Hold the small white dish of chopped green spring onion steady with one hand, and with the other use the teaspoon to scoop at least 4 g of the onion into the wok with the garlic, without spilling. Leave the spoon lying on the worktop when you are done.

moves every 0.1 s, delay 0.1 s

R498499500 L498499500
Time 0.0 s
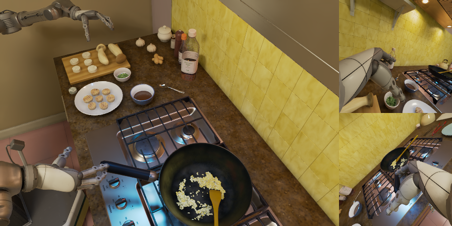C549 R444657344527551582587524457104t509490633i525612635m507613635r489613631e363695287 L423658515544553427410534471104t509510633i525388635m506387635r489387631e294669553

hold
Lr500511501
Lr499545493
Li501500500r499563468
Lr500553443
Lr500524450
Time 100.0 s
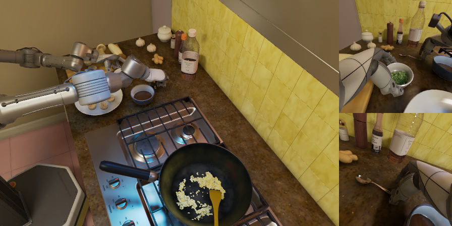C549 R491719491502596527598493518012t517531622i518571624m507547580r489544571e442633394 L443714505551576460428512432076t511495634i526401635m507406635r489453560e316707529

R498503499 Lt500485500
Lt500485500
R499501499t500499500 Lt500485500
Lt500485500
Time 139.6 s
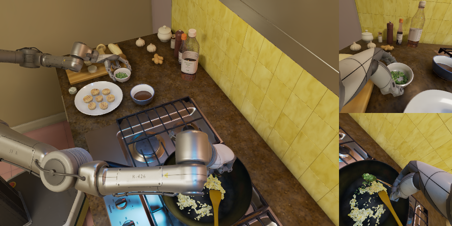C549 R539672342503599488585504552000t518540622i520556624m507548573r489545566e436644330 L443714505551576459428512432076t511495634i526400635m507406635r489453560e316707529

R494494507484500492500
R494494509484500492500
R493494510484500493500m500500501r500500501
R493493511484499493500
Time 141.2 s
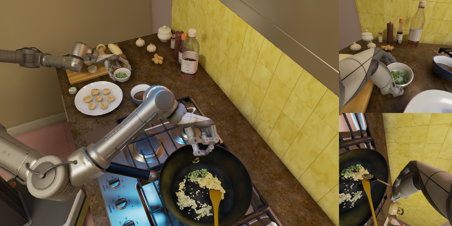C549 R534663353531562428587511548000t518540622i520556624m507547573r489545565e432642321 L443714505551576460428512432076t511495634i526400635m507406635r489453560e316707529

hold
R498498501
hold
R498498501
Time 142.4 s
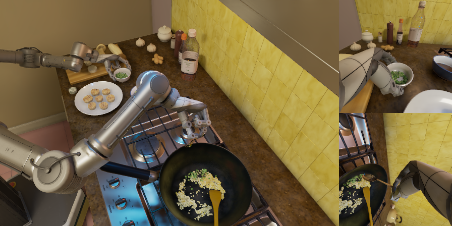C549 R529659368536564432582514556000t518540622i520556624m507547572r489545564e434642325 L443714505551576460428512432076t511495634i526400635m507406635r489453560e316707529

R481492546500493503500
R480495548500493504500
R479498549500493504500
R478500549500494503500
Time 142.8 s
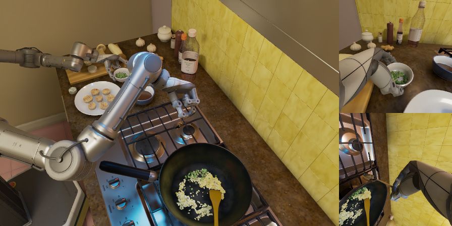C549 R521657388540565436574518565000t518540622i520556624m507547572r489545564e438643334 L443714505551576460428512432076t511495634i526400635m507406635r489453560e316707529

R478501548500495503500
R478502548500495503500
R478503548500494503500
R478503548501493503500
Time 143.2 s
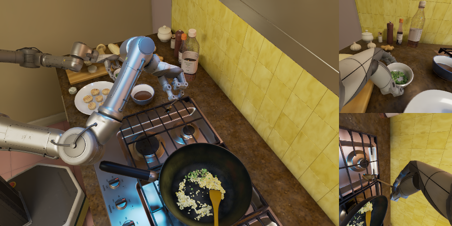C549 R513658409542567439568521570000t518540622i520556624m507547572r489545564e443645346 L443714505551576460428512432076t511495634i526400635m507406635r489453560e316707529

R477502548502493503500
R476503547503493503500
R475503546503492502500
R474504546504492502500
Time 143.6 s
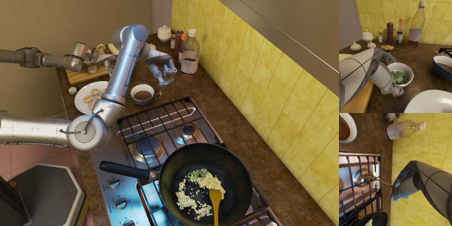C549 R504660430545571446559522578000t518540622i520556624m507547572r489545564e445647359 L443714505551576460428512432076t511495634i526400635m507406635r489453560e316707529

R473504545505491502500
R472504544506491501500
R472504544507491501500
R473505543507490501500m500500499r500501499e499508522
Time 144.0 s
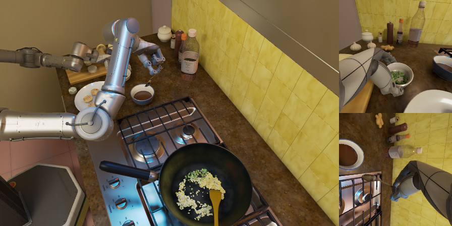C549 R493662450550575457548517586000t518540622i520556624m507547572r489545564e445650370 L443714505551576460428512432076t511495634i526400635m507406635r489453560e316707529

R473506543507490501500
R473506542507491501500
R473507541507491501500
R474508539507491500500
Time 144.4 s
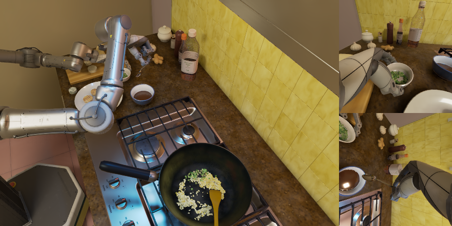C549 R481666472554580474534508594000t518540622i520556624m507547571r489546563e444655382 L443714505551576460428512432076t511495634i526400635m507406635r489453560e316707529

R475510537506491500500
R476510534506492500500
R477511532506492500500
R479511530506493499500
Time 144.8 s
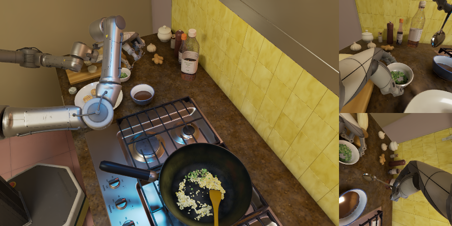C549 R472670486557581486523500597000t518540622i520556624m507547571r489546563e443659388 L443714505551576460428512432076t511495634i526400635m507406635r489453560e316707529

R481511526505494499500
R484509521504495500500
R487507517504496500500
R490505513503496499500
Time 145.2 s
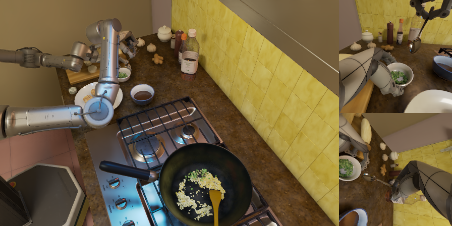C549 R465675497558582496515494599000t518540622i520556624m507547571r489546563e441664394 L443714505551576460428512432076t511495634i526400635m507406635r489453560e316707529

R493503508502497499500
R495502505
hold
hold
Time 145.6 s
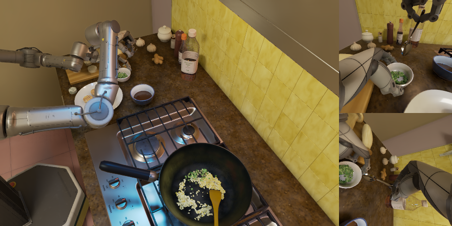C549 R463677501558581500512491599000t518540622i520556624m507547571r489546563e440667396 L443714505551576459428512432076t511495634i526400635m507406635r489453560e316707529

hold
hold
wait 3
R498502500500500498500
R497506501500500496500
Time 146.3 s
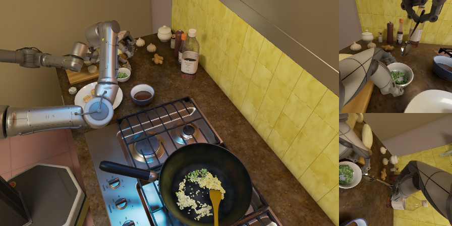C549 R463677501559581500512491599000t518540622i520556624m507547571r489546563e440667396 L443714505551576459428512432076t511495634i526400635m507406635r489453560e316707529

R495513502500500492500
R494518502499500489500
R493521502499500488500e494519502
R492520502499500488500e492523503
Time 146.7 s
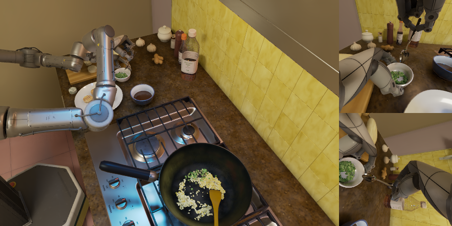C549 R462683502568573499511491599000t518540622i520556624m507547571r489546563e439670396 L443714505551576459428512432076t511495634i526400635m507406635r489453560e316707529

R493518502499500491500e493520502
R495514501499500493500e494516501
R497512500
R497510500500500498500
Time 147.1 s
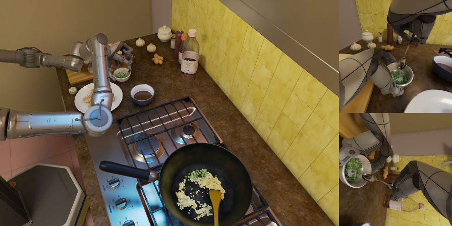C549 R460690503577564498510491599000t518540622i520556624m507547571r489546563e436678396 L443714505551576459428512432076t511495634i526400635m507406635r489453560e316707529

R498508500501499501500
R499508499501500503500
R500507498500500506500
R501506499500500509500
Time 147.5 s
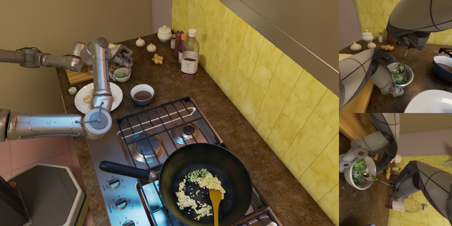C549 R459695503574567499510491599000t518540622i520556624m507547571r489546563e435682396 L443714505551576459428512432076t511495634i526400635m507406635r489453560e316707529

R502505499501500511500
R503504499501500511500
R503504498501500511500
R503504499501500511500
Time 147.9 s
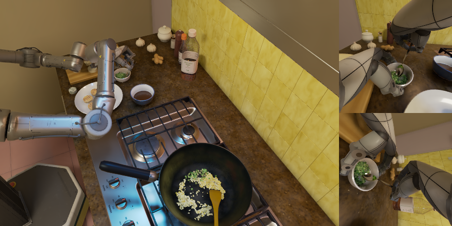C549 R460697503564577499511491599000t518540622i520556624m507547571r489546563e435682395 L443714505551576459428512432076t511495634i526400635m507406635r489453560e316707529

R503504499501500511500 Lt504485500i498507501m499508499
R502504499501500511500
R502505499501500510500
R502506499502500510500
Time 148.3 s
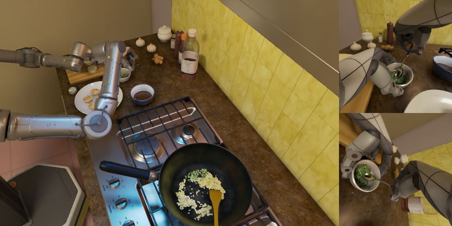C549 R461700503550587501513492599000t518540622i520556624m507547571r489546563e434683395 L443714505551576459428512432076t511495634i525400635m506406635r489453560e316707529

R501506498502500511500
R500506498501500511500
R499506499501500511500
R499506499501500511500
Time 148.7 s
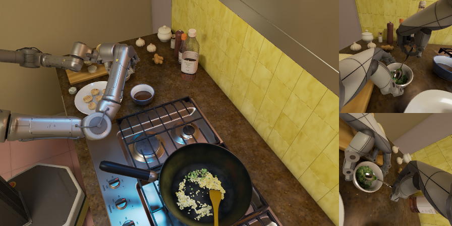C549 R461703502535594502514492599000t518540622i520556624m507547571r489546563e434685395 L443714505551576460428512432076t511495634i525400635m506406635r489453560e316707529

R500506499501500511500
R500505499501500511500
R500504499501500510500
R499503499501500510500
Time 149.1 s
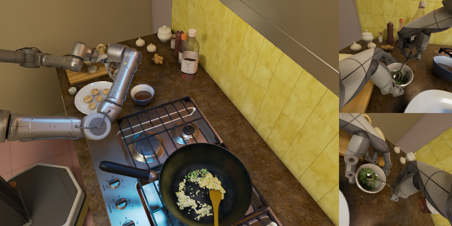C549 R461706502519598504515493599000t518540622i520556624m507547571r489546563e433686396 L443714505551576460428512432076t511495634i525400635m506406635r489453560e316707529

R499502499501500511500
R500500499501500511500
R502497499501500510500
R503495499501500510500
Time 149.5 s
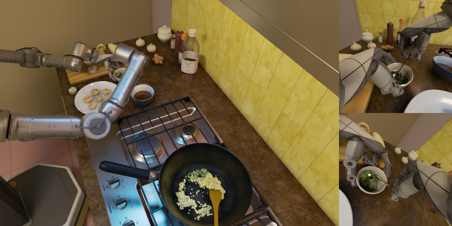C549 R461707502503600505516495599000t518540622i520556624m507547571r489546563e432687398 L443714505551576459428513432076t511495634i525400635m506406635r489453560e316707529

R504493499501500510500
R505493499501500510500
R505494499501500510500
R505495499501501511500 Lt501485500i500507500m501507499
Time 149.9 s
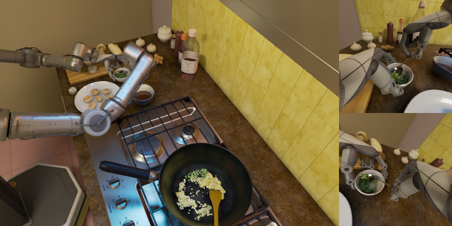C549 R462705502488599506517496599000t518540622i520556624m507547571r489546563e432684400 L443714505551576460428512432076t511495634i525400635m506406635r489453560e316707529

R505495499501501511500 Lt501485500
R504495499501500511500 Lt501485500
R504496499501500511500 Lt501485500i500506501
R503495499501500511500 Lt501485500
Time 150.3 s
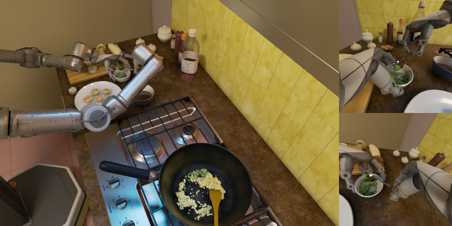C549 R464703502471595508518497598000t518540622i520556624m507547571r489546563e432681404 L443714505551576460428512432076t511495634i526400635m506406635r489453560e316707529

R501497499501500511500r500499501 Lt501485500
R500497500501500510500m499500501 Lt501485500
R499498500500500510500 Lt501485500
R499499499501500511500 Lt501485500
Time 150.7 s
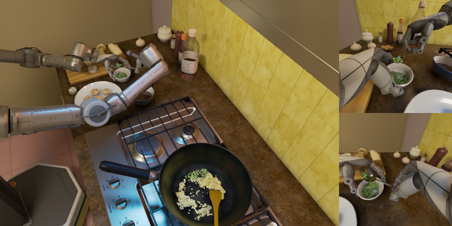C549 R465702502456589509518499598000t518540622i520556624m507547571r489545563e432678408 L443714505551576460428512432076t511495634i526400635m506406635r489453560e316707529

R498499499501500511500m500500499r500500499 Lt501485500
R497499499501500511500 Lt501485500
R498499499501500510500 Lt501485500
R498499499501500509500 Lt501485500
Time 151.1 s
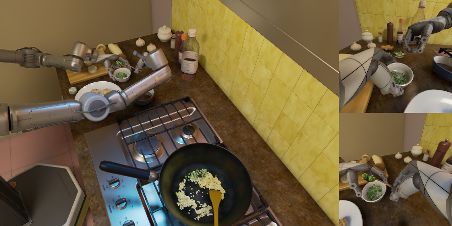C549 R464702502442580510518500598000t518540622i520556624m507547571r489545563e431674412 L443714505551576460428512432076t511495634i526400635m506406635r489453560e316707529

R497499499500500507500 Lt501485500
R497498499500500505500 Lt501485500
Lt501485500
Lt501485500
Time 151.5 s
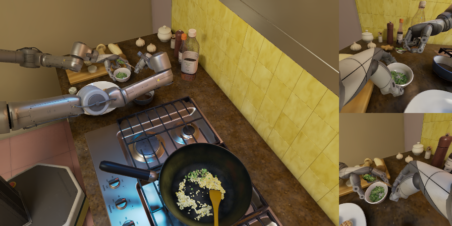C549 R464702502434574511518502598000t518540622i520556624m507547571r489545563e431670415 L443714505551576459428512432076t511495634i526400635m506406635r489453560e316707529

Lt501485500
Lt501485500
Lt500485500
Lt500485500
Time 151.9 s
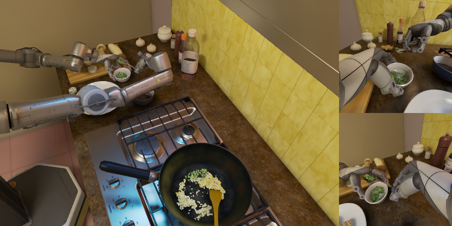C549 R464702502434574510517502598000t518540622i520556624m507547571r489545563e431669416 L443714505551576459428512432076t511495634i526400635m506406635r489453560e316707529

R496498498 Lt500485500
Lt500485500
Lt500485500
R497499498 Lt500485500
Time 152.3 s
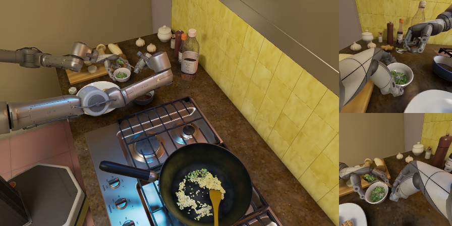C549 R463702502434575510517502598000t518540622i520556624m507547571r489545563e431670415 L443714505551576459428512432076t511495634i526400635m506406635r489453560e316707529

Lt500485500
Lt500485500
R498498498 Lt500485500
R499496497 Lt500485500
R502493495501501500500 Lt500485500
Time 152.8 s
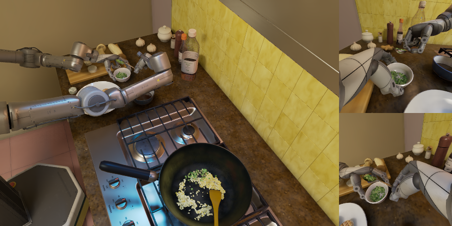C549 R463702502434574510517502598000t518540622i520556624m507547571r489545563e431670415 L443714505551576459428512432076t511495634i526400635m506406635r489453560e316707529

R505490492 Lt500485500
R508487488501501499500 Lt500485500
R511483485501502498500 Lt500485500
R515482480501503498500 Lt500485500
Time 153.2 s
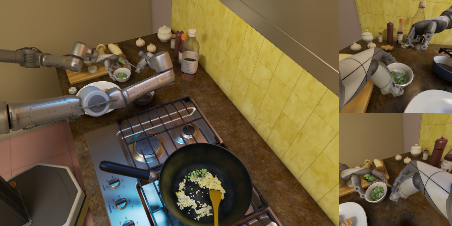C549 R466698499435575512519501598000t518540622i520556624m507547571r489545563e432669413 L443714505551576459428512432076t511495634i526400635m506406635r489453560e316707529

R518481475500503498500 Lt500485500
R521480471500504497500 Lt500485500
R522480469500505497500 Lt500485500
R523482466500506497500 Lt500485500
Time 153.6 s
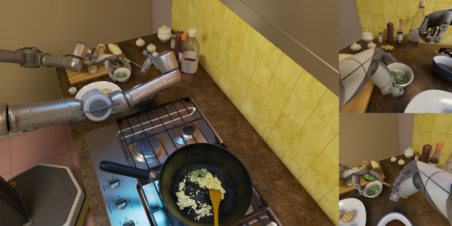C549 R475691490438577516524499597000t518540622i520556624m507547571r489545563e436667405 L443714505551576459428512432076t511495634i526400635m506406635r489453560e316707529

R523483464499506497500 Lt500485500
R522484462499505497500 Lt500485500
R521485460499505498500 Lt500485500
R520487458499504499500 Lt500485500
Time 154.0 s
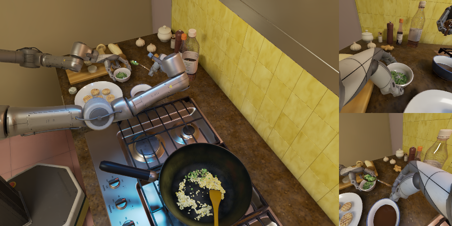C549 R486684475443580520532499595000t518540622i520556624m507547571r489545563e440666394 L443714505551576459428512432076t511495634i526400635m506406635r489453560e316707529

R519488456500503499500 Lt500485500
R518489454500502499500 Lt500485500
R517490452500502499500 Lt500485500
R516490451 Lt500485500
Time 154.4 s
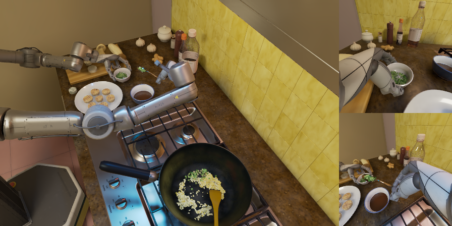C549 R496679456446581523537498593000t518540622i520556624m507547571r489545563e443662383 L443714505551576459428512432076t511495634i526400635m506406635r489453560e316707529

R516490451499501500500 Lt500485500
R516490452499502500500 Lt500485500
R516492452499504499500m500500501r500500501 Lt500485500
R515493452499505498500 Lt500485500
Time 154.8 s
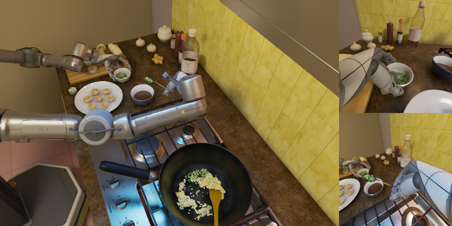C549 R504676435446581524539499592000t518540622i520556624m507547571r489545563e445656373 L443714505551576459428512432076t511495634i526400635m506406635r489453560e316707529

R515494451498507498500 Lt500485500
R515496451498509498500 Lt500485500
R515498451498511498500 Lt500485500
R515498451498513497500 Lt500485500
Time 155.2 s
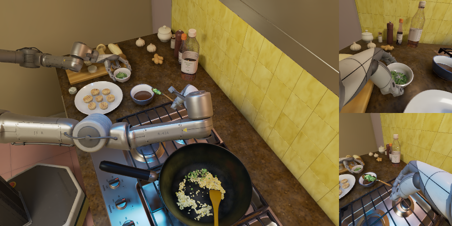C549 R512674414451583528549499587000t518540622i520556624m507547571r489545563e445651363 L443714505551576459428512432076t511495634i526400635m506406635r489453560e316707529

R515499451498514497500 Lt500485500
R515500451497514497500m500501499r500501499 Lt500485500
R515500451497514497500 Lt500485500
R514499452497513496500 Lt500485500
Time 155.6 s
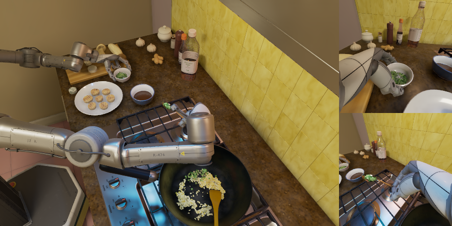C549 R521674393461585534565499576000t518540622i520556624m507548571r489545563e443650350 L443714505551576460428512432076t511495634i526400635m506406635r489453560e316707529

R514499454495512495500m500500501r500499501 Lt500485500
R513498456493511494500m500499502 Lt500485500
R512497459491509493500r500499502 Lt500485500
R511497460489507493500m500500502 Lt500485500
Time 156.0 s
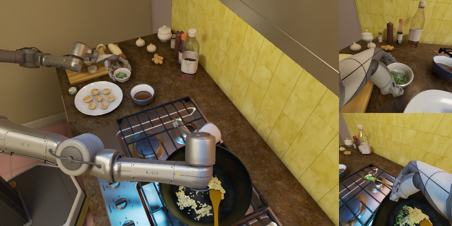C549 R528674373473590535578499563000t518540622i520556624m507548571r489545563e441647342 L443714505551576460428512432076t511495634i526400635m506406635r489453560e316707529

R510496462488505492500m500500502r500500502 Lt500485500
R509495465486504491500 Lt500485500
R508495467485503491500 Lt500485500
R506495471484502491500 Lt500485500
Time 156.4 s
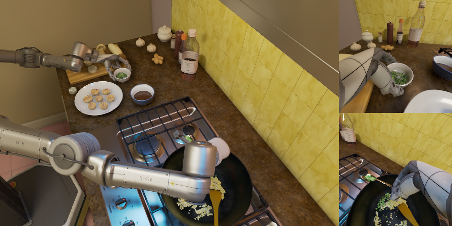C549 R535674353487598518583501556000t518540622i520556624m507547573r489545566e440639338 L443714505551576460428512432076t511495634i526400635m506406635r489453560e316707529

R504495477484502491500e496510486 Lt500485500
R502495484484502491500m500500501e493515483 Lt500485500
R500495490484501491500 Lt500485500
R498495497483500491500 Lt500485500
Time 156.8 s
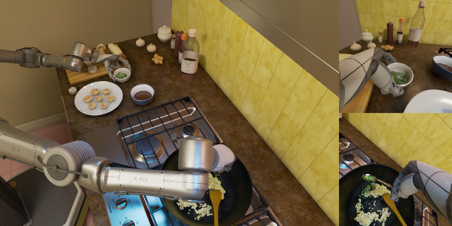C549 R539672343500600494585503553000t518540622i520556624m507547574r489545566e436644329 L443714505551576460428512432076t511495634i526400635m506406635r489453560e316707529

R496495502484500492500m500501499r500500499 Lt500485500
R494494507484500492500m500501498r500500498 Lt500485500
R493493509484500492500 Lt500485500
R493493510484500492500 Lt500485500
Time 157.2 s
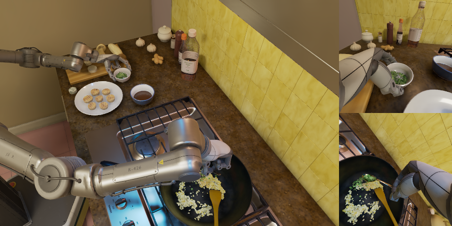C549 R539671343511596473585505552000t518540622i520556624m507548573r489545565e434646324 L443714505551576459428512432076t511495634i526400635m506406635r489453560e315707529

R493493511484500493500m500500501r500500501 Lt500485500
R493493513484500493500 Lt500485500
R492492513484500492500 Lt500485500
R492491513484500492500m500499501r500500501 Lt500485500
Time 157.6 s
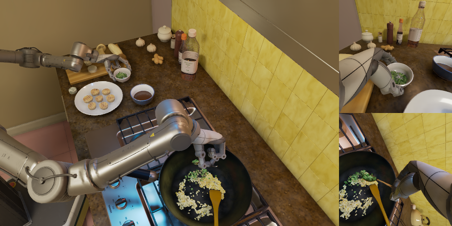C549 R537668346521584450586508550000t518540622i520556624m507548573r489545565e432644320 L443714505551576460428512432076t511495634i526400635m506406635r489453560e315707529

R492492513485500493500 Lt500485500
R493493511488500495500 Lt500485500
R494495509490500496500 Lt500485500
R495496507493500497500 Lt500485500
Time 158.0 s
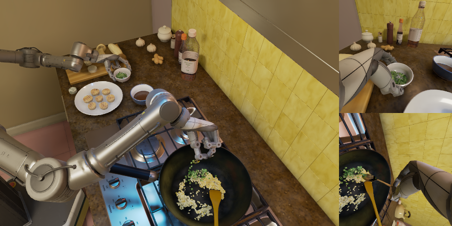C549 R535665351529569434587510548000t518540622i520556624m507547574r489545566e432643321 L443714505551576460428512432076t511495634i526400635m506406635r489453560e316707529

R496496505495500498500 Lt500485500
R497497502497500499500m500501499r500500499 Lt500485500
R497498501m500501498r500500498 Lt500485500
Lt500485500
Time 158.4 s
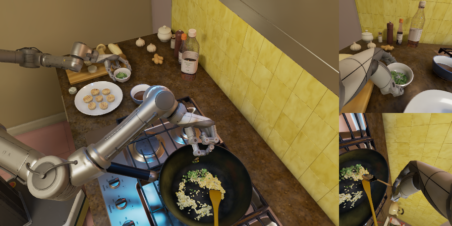C549 R534663353531562428587511547000t518540622i520556624m507547574r489545566e432643321 L443714505551576460428512432076t511495634i526400635m506406635r489453560e316707529

Rm500500498 Lt500485500
Lt500485500
R498499500500500499500 Lt500485500
Lt500485500
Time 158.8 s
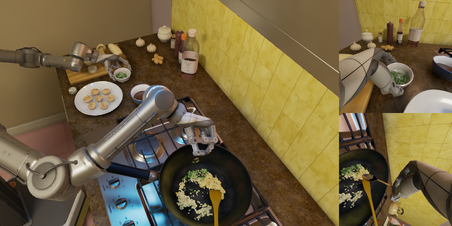C549 R534663353531562428587511547000t518540622i520556624m507548571r489545564e432643321 L443714505551576460428512432076t511495634i526400635m506406635r489453560e316707529

Lt500485500
R498497502500499500500 Lt500485500
R497496505 Lt500485500
R494495510500498501500 Lt499485500
